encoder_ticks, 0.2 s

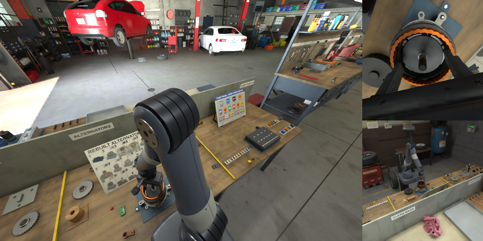R joints -20 25 122 1 32 59, 324 102 157, -1 1 -100, 64 77 0, 79. Torso joints 584. Base. Camera 15 111 821, 67 -39 -63, -50 -87 0
1815,2335,3441,2060,2416,2724,79,584,0,0,2048

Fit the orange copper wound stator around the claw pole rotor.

1815,2339,3442,2061,2412,2724,110,584,0,0,2048
